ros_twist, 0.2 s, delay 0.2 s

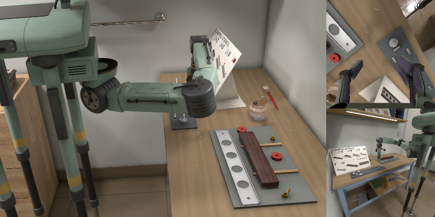R 607 153 113, 0 0 -100, -75 66 0, 89. Base. Camera 307 -1112 809, 10 87 -49, 99 -14 -4

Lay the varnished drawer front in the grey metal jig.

twist: {linear: {x: 0.102, y: -0.218, z: -0.013}, angular: {x: -0.03, y: 0.00, z: 0.49}}
gripper: {position: 0.083}
cmd_vel: {linear: {x: 0.000, y: 0.000}, angular: {z: 0.00}}
